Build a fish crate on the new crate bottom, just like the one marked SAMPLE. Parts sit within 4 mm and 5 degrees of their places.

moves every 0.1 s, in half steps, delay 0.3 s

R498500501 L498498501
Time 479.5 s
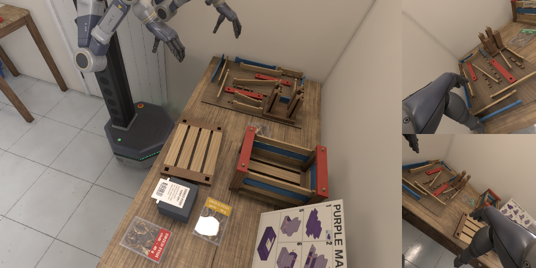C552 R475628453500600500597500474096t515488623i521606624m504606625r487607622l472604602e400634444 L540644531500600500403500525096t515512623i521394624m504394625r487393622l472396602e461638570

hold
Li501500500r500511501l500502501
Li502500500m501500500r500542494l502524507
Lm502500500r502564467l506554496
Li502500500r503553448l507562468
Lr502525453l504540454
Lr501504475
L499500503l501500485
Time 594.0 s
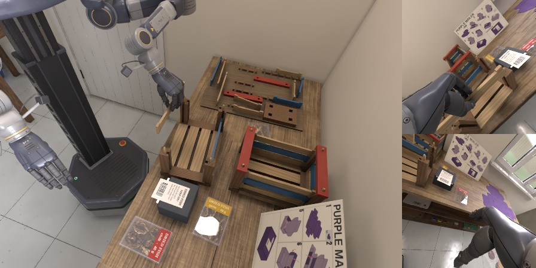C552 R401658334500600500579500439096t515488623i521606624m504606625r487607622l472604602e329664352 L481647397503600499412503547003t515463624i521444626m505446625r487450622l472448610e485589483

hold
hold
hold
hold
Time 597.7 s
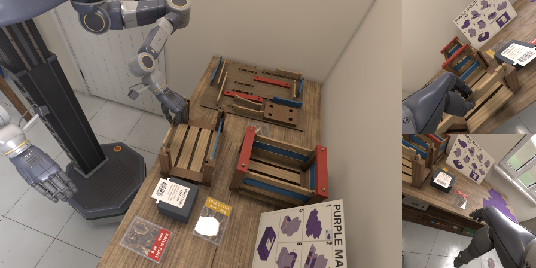C552 R405657328500600500582500443096t515488623i521606624m504606625r487607622l472604602e332664344 L484665394503600498409504541004t515463624i521444626m504446625r487450621l472448610e483600480

L498580501e496542491
L498578501501500502500
L498564501
L498544501
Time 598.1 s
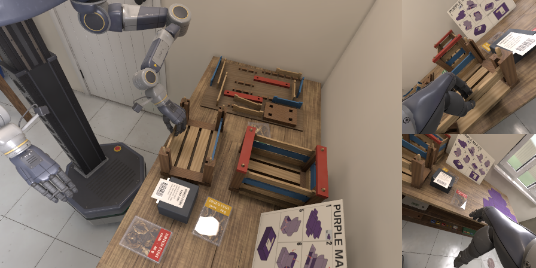C552 R405658328500600500582500443096t515488623i521606624m504606625r487607622l472604602e332664344 L484682394501600498409502541004t515463624i521444626m504446625r487450621l472448610e482609478

L498522501
hold
hold
hold
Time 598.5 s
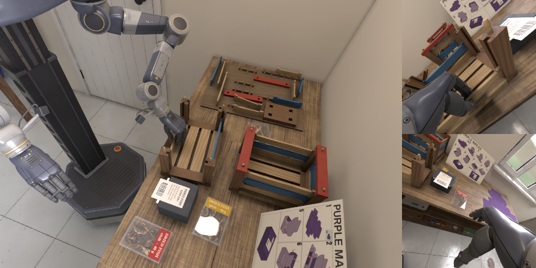C552 R405658328500600500582500443096t515488623i521606624m504606625r487607622l472604602e332664344 L484693394501600498409501541003t515463624i521444626m504446625r487450621l472448610e481616477

Lt500488496i500509496r500502499
Lt500496499i500503499m500501500r500501500
Lt500501500i500499500m500499500r500499500l500499500
Lt500502500i499498500m500497500r500497500l500497500
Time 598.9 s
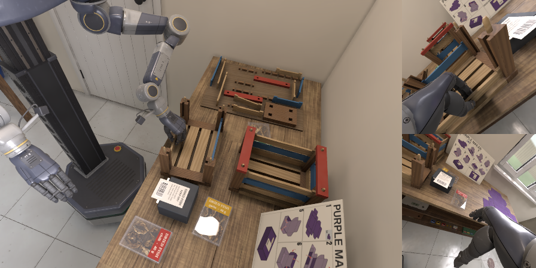C552 R405658328500600500582500443096t515488623i521606624m504606625r487607622l472604602e332664344 L484693394501600498409501541004t515463624i521444626m504446625r487450621l472448610e481616477

Lt500503500i500497500m500496500r500496500l500496500
Lt500504500i500496500m500495500r500495500l500495500
Lt500504500i500495500m500495500r500491500l500491500
Lt500501500i500497500
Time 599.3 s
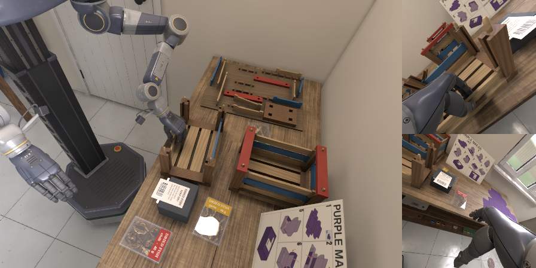C552 R405658328500600500582500443096t515488623i521606624m504606625r487607622l472604602e332664344 L484693394501600498409501541008t515466624i521442626m504443625r487447621l472446610e481616477

Ll500494500
Ll500497500
Lr500499501
hold
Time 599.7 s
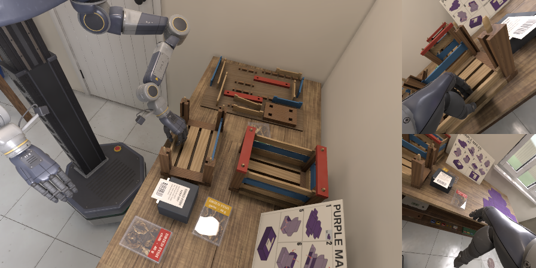C552 R405658328500600500582500443096t515488623i521606624m504606625r487607622l472604602e332664344 L484693394501600498409501541016t515469625i521438626m504439625r487439621l472437610e481616477

hold
L498470501e505480502
L498440501e509460507
L499424503e507454508
L498416501e507448508
L498412501e506448509
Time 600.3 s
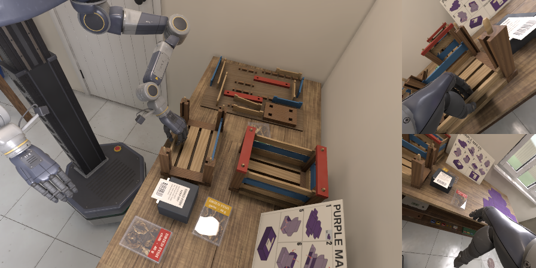C552 R405658328500600500582500443096t515488623i521606624m504606625r487607622l472604602e332664344 L484689394501600498409501541015t515468625i521438626m504439626r487438622l472436610e482612478

L499412503e503450512
L502412510e499448518
L506414521e490446534
L522432554e472452570
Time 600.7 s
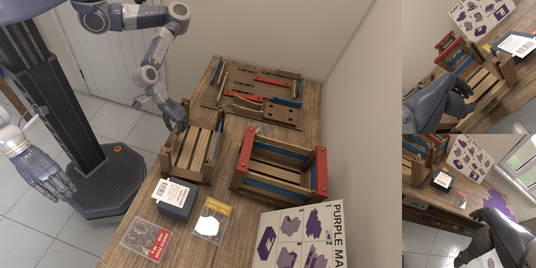C552 R405658328500600500582500443096t515488623i521606624m504606625r487607622l472604602e332664344 L484670394501600498409501541015t515468625i521438626m504438626r487438622l472436610e483601480

L536456585e450464606
L545478607e428478622
L547494617e413486615
L550500618
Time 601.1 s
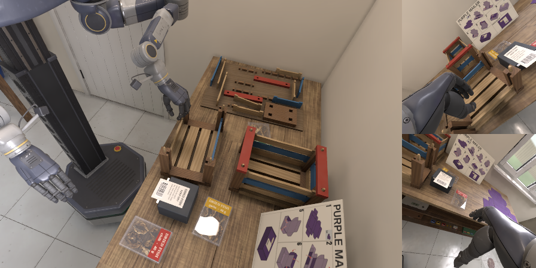C552 R405658327500600500582500443096t515488623i521606624m504606625r487607622l472604602e332664344 L487654402501600498409501541015t515468625i521438626m504438626r487438622l472436610e477591495

L549500616501498502500i500501500
L549498616e407488568
L549498616e411484553
L550500618502500499500e421490540
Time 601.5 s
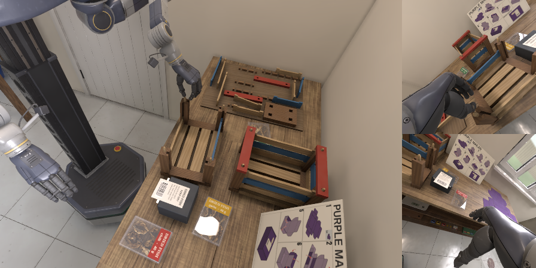C552 R405657328500600500582500443096t515488623i521606624m504606625r487607622l472604602e332664344 L498652427500600498409501541015t515468625i521438626m504438626r487438622l472436610e456589518

L549500616e433500531
L549498616e446506522
L547498617502498499500t500499500e455516518
L549498616e468524513
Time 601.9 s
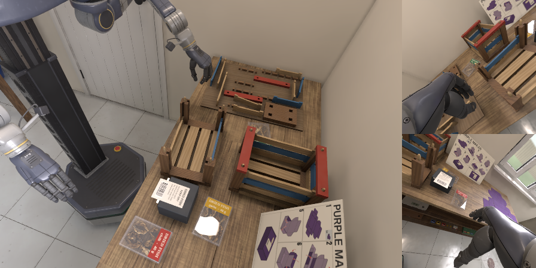C552 R405657328500600500582500443096t515488623i521606624m504606625r487607622l472604602e332664344 L510652453500600499408500540015t515468625i521439626m504438626r487438622l472436610e438587528

L549498616e481528507
Re500500500 L547498617e491534506
L547498617e501534502
L547500617502500499500e514528498
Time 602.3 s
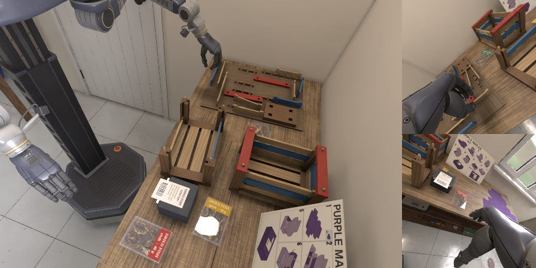C552 R405658328500600500582500443096t515488623i521606624m504606625r487607622l472604602e332664343 L521652479500600499408500539014t515467624i521439626m504438626r487438622l472436610e431592531

L548500614m500501500r500501500l500501500e527528491
L547506611e536526488
L541520602
L532542580502498499500
